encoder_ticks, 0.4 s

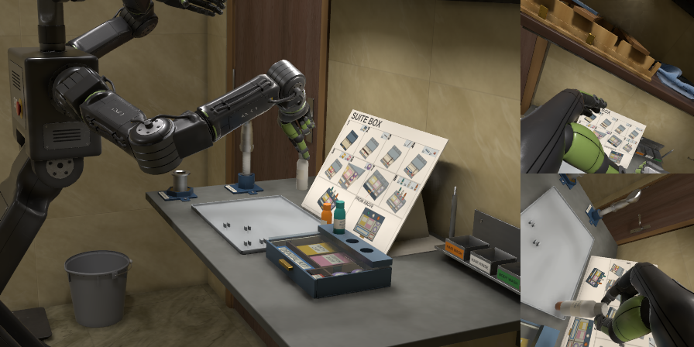R joints 36 75 -12 89 107 -78 -79, 476 -447 231, 45 -7 -89, 24 97 4, 6, tips 15 31 124, 16 59 125, 6 45 63, -10 42 56, -22 41 51. L joints 114 12 -56 114 58 -92 143, 369 -123 549, 29 -87 -39, -95 -31 -2, 96, tips 15 12 123, 21 -106 124, 4 -106 125, -13 -107 122, -28 -104 102. Torso joints 444. Camera -328 -1829 598, 44 86 -25, 89 -45 2
2453,2906,1912,3061,3271,1156,1151,6,15,31,124,16,59,125,6,45,63,-10,42,56,-22,41,51,3348,2181,1412,3348,2710,998,3674,96,15,12,123,21,-106,124,4,-106,125,-13,-107,122,-28,-104,102,444

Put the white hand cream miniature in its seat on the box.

2583,2861,1874,2858,3163,1110,1115,0,16,44,120,18,47,121,6,45,63,-10,42,57,-21,41,51,3348,2182,1412,3349,2710,998,3674,96,15,12,123,21,-106,124,4,-106,125,-13,-107,122,-28,-104,102,444
